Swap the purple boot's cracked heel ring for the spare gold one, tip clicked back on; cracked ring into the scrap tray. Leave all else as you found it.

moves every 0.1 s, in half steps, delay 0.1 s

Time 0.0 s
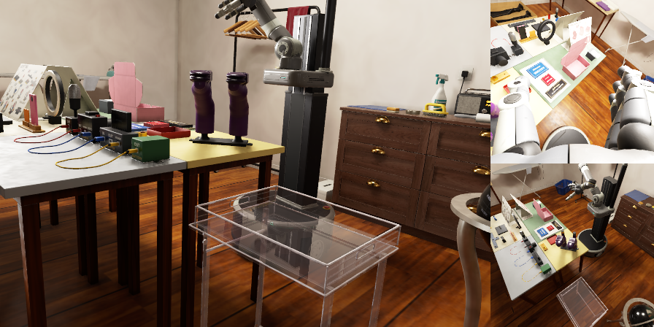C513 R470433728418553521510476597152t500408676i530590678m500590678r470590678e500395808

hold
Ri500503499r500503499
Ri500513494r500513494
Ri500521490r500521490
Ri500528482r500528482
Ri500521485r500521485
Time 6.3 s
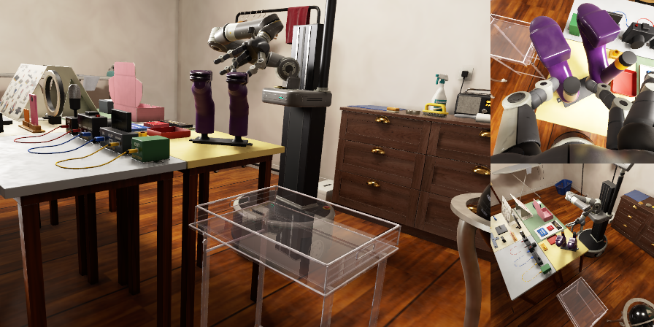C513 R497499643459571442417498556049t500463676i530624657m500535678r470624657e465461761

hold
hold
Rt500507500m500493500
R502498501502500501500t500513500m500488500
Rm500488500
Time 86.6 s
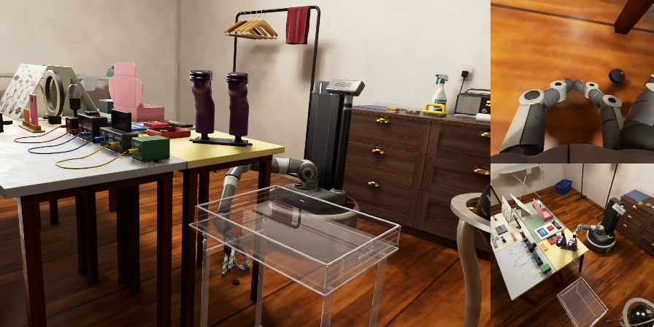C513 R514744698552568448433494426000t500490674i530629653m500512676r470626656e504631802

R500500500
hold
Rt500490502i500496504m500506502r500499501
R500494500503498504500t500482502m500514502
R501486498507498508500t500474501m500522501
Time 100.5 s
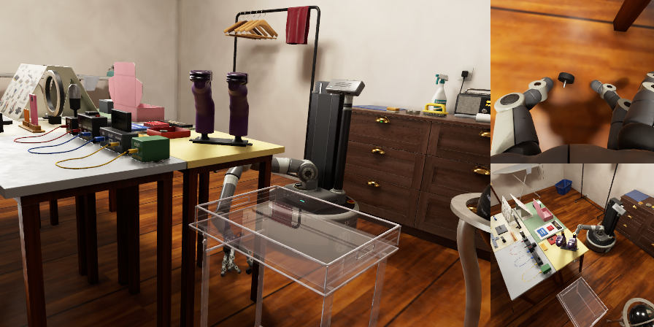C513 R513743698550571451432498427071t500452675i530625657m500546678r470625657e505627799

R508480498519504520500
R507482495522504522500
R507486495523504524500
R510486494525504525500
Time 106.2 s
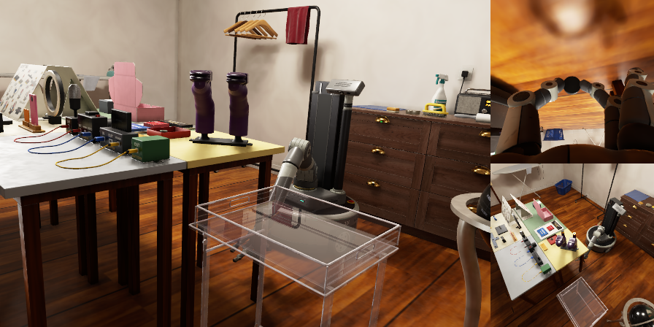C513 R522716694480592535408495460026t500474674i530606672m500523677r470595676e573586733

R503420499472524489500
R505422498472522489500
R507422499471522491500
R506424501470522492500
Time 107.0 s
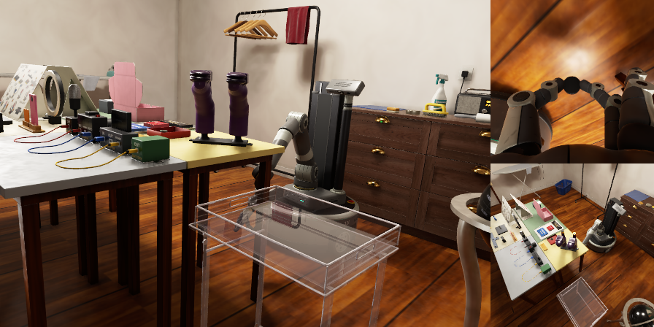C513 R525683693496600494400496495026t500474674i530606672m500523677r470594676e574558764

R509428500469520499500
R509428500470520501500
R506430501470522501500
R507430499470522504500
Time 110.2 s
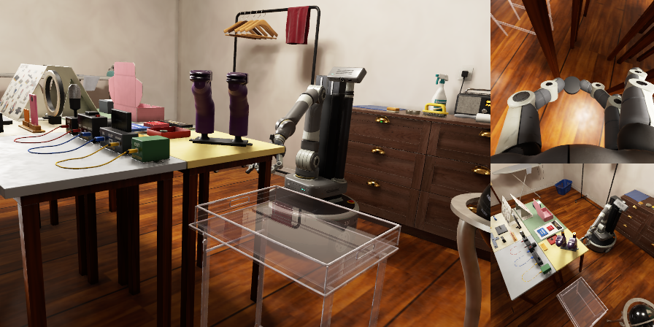C513 R529612692462568437413497549026t500474674i530606672m500523677r470594676e604524811

R500460500e500460500
R500462500e498460499
R500462500e498460499
R500462500e500460500
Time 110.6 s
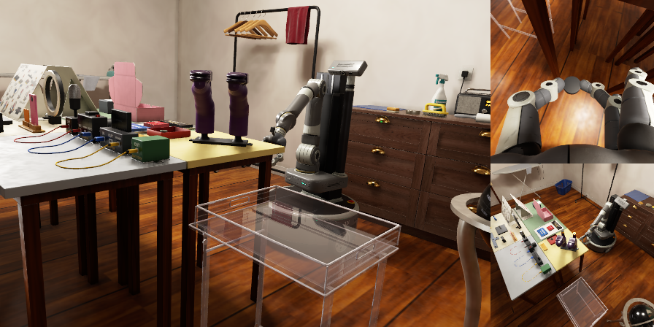C513 R529602692463568437413497549026t500474674i530606672m500523677r470594676e604513811

R500458500e500460500
R500460500e500460500
R500462500e500460500
R500462500e500460500
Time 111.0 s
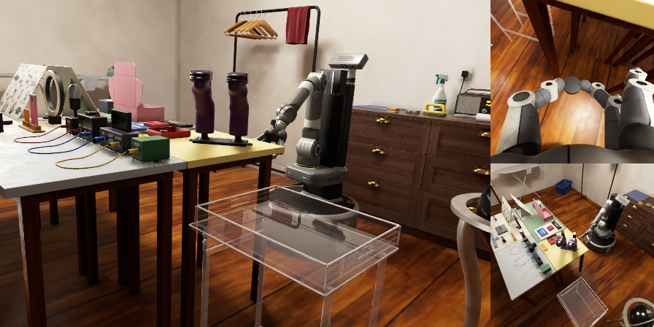C513 R529594692462568437413497549026t500474674i530606672m500523677r470594676e604507811

R500458500e502460501
R500458500e502460501
R500460500e500460500
R500460500e500460500
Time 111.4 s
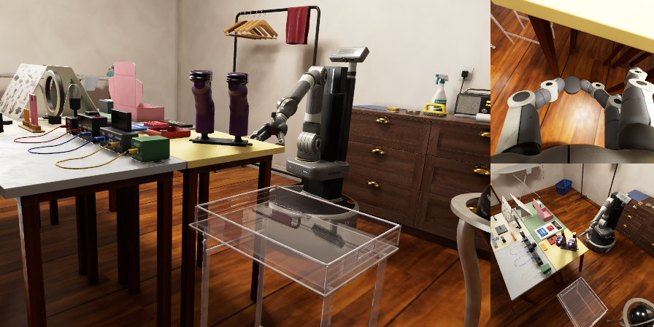C513 R529584692462568437413497549026t500474674i530606672m500523677r470594676e604496811

R500462500e500460500
R500462500e500460500
R500462500e500460500
R500460500e500460500
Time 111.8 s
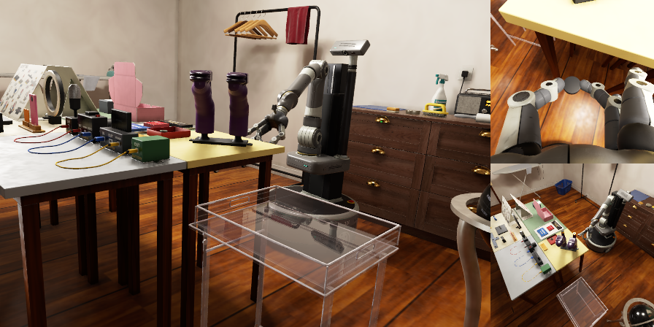C513 R529576692462568437413497549026t500474674i530606672m500523677r470594676e604487811

R500458500e500460500
R500458500e500460500
R500462500e500460500
R500460500e500460500
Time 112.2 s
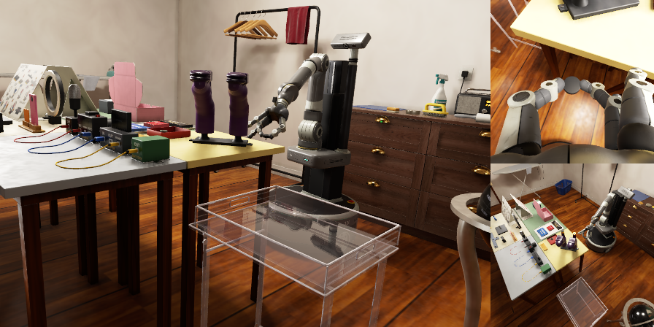C513 R529566692462568437413497549026t500474674i530606672m500523677r470594676e604478811

R500460500e500460500
R500460500e500460500
R500460500e500460500
R500460500e500460500
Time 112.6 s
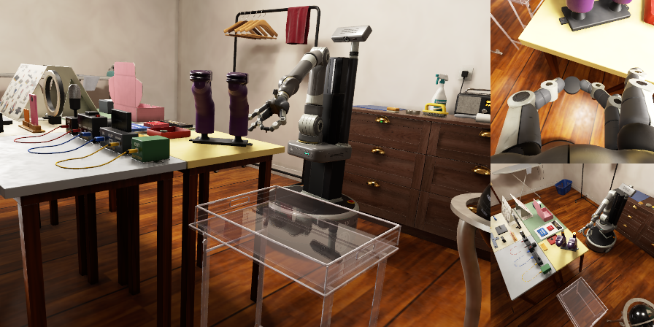C513 R529559692462568437413497549026t500474674i530606672m500523677r470594676e604471811

R500460500e500460500
R500460500e500460500
R500458500e500460500
R500460500e500460500
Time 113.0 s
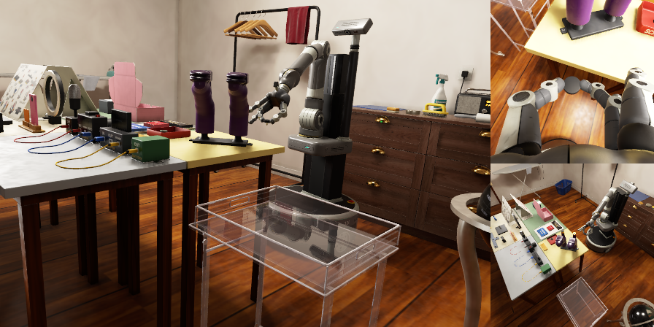C513 R529549692462568437413497549026t500474674i530606672m500523677r470594676e604460811

R500460500e500460500
R500462500e500460500
R500460500e500460500
R500462500e500460500
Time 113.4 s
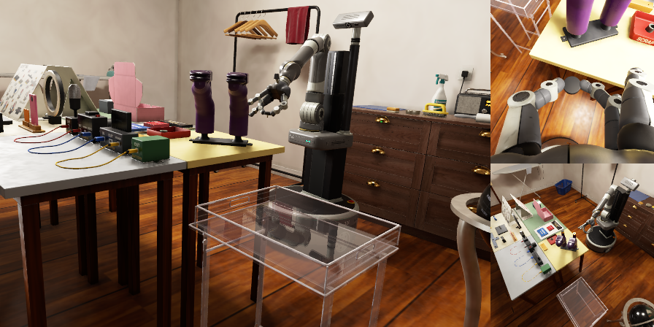C513 R529540692462568437413497549026t500474674i530606672m500523677r470594676e604452811

R500466500e498460499
R500472500e496460495
R500478500e497470498
R499486502e500484500
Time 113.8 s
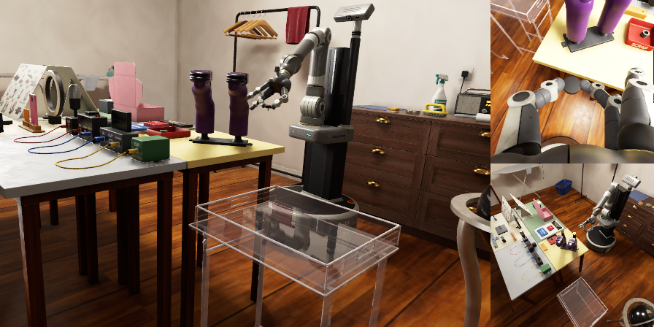C513 R529533692462568437413497549026t500474674i530606672m500523677r470594676e603443811

Re502494501
R500496500
hold
R500498500
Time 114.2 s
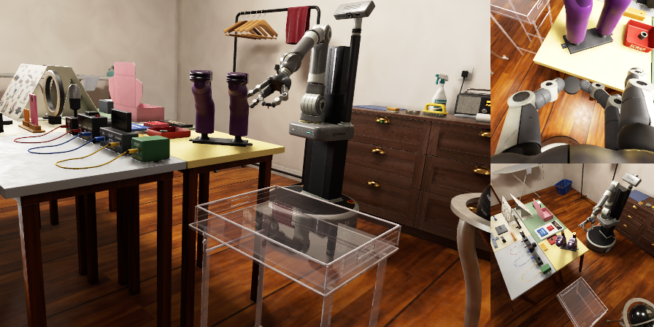C513 R529532692462568437413497549026t500474674i530606672m500523677r470594676e603443810

hold
hold
R500476500
R497452496
R491428488
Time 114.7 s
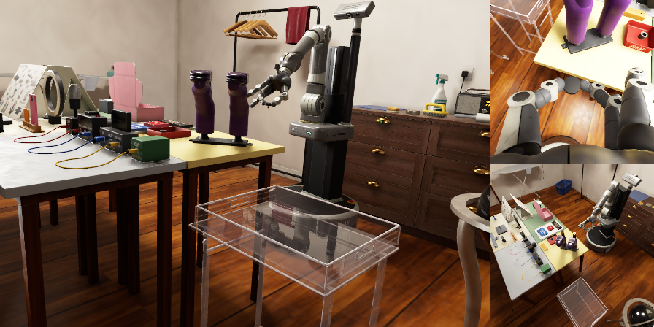C513 R529529692462568437413497549026t500474674i530606672m500523677r470594676e605443812

R482418474
R470420456
R457432437500502500500
R449442426
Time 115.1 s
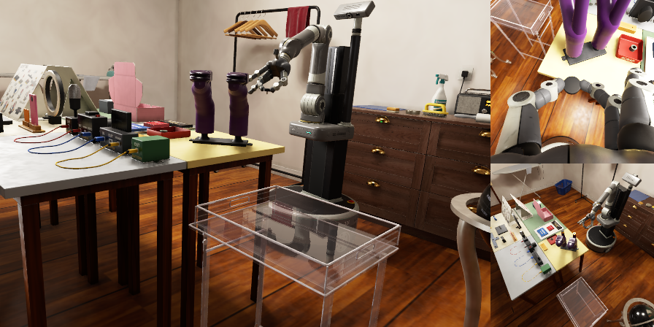C513 R525513686462568437413497549026t500474674i530606672m500523677r470594676e603443810

R448442425497504501500
R449444426497508501500
R453444424497508501500
R457446426497506501500
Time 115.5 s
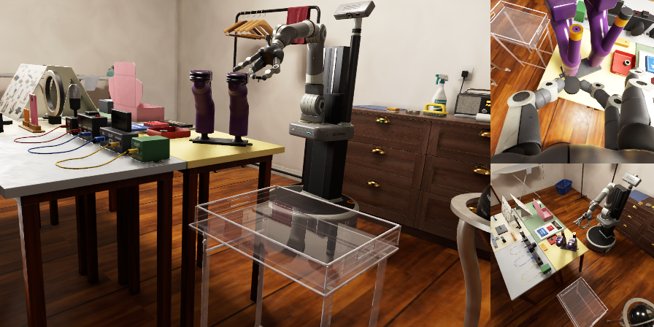C513 R514501670461569439415497552026t500474674i530606672m500523677r470594676e592444796

R459452434497506501500
R467470448
R476490461
R486498481
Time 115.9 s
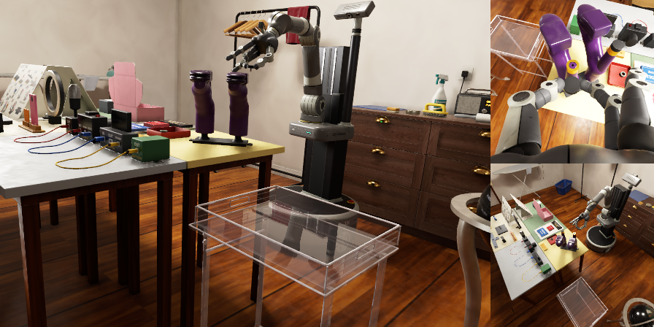C513 R506492655458568440417498556026t500474674i530606672m500523677r470594676e583448783

hold
hold
hold
R492502489500502500500
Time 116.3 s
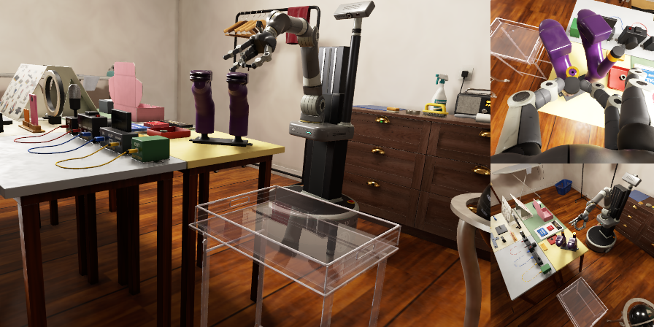C513 R504491653458568440417498555026t500474674i530606672m500523677r470594676e581449781

R484504480
R476510469
R473508467
R478508470
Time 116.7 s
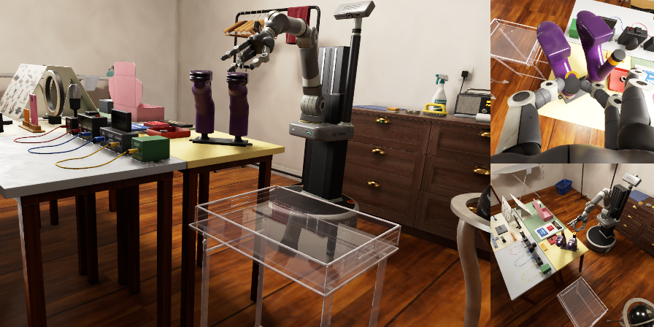C513 R500493648457568440417498556026t500474674i530606672m500523677r470594676e577453774

R486510481
R493508492
R497506496
R501508498
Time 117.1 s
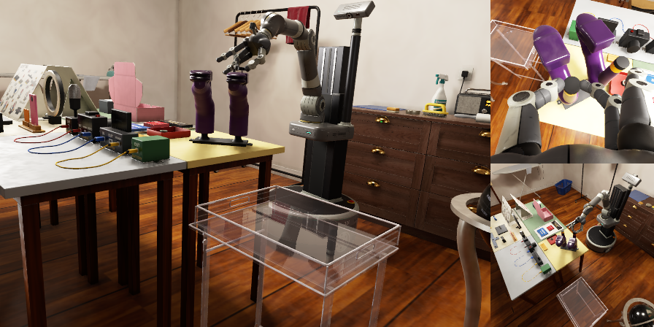C513 R497495644457568440417498556026t500474674i530606672m500523677r470594676e575454771

R500510500
R500510500
R500510500
hold
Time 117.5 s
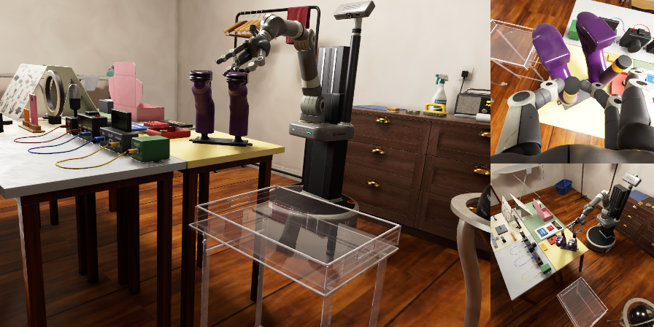C513 R497496643457568440417498556026t500474674i530606672m500523677r470594676e575454771

hold
hold
R499510502
R500518504
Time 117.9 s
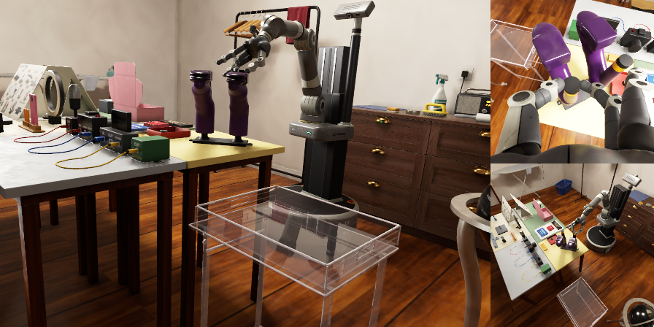C513 R497497644457568440417498556026t500474674i530606672m500523677r470594676e575454771

R500522504
R499526502
R499526502
R498530499
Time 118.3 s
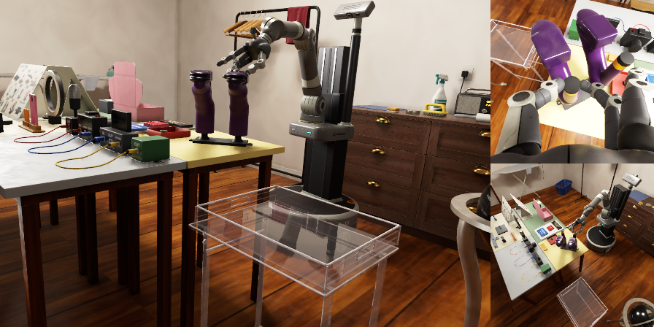C513 R497499644457567439417497556026t500474674i530606672m500523677r470594676e575454772

R498534499
R496534500
R497528498
R498528499
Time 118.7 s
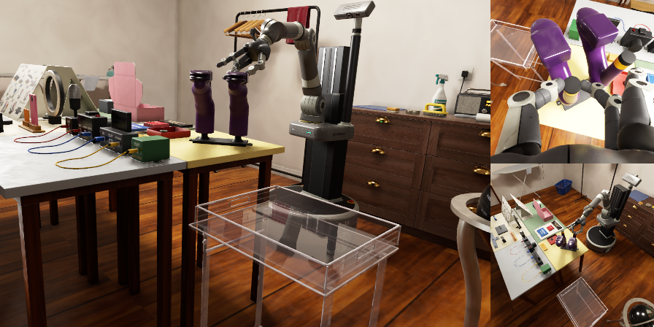C513 R497500644457566439417498556026t500474674i530606672m500523677r470594676e575454772

R498518499
R498508499
R499502497
R499496497
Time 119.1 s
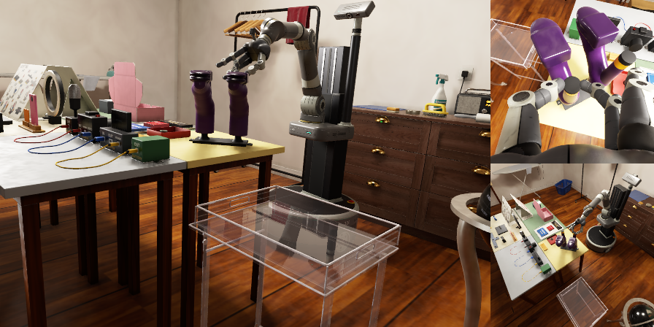C513 R497500644457567440417498556026t500474674i530606672m500523677r470594676e575454772

R499496497
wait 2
R500500500t500525490i500502499m500462482
Rt500509498i500501500m500486496
R499502502t500499500m500501500
Rt500498500m500502500
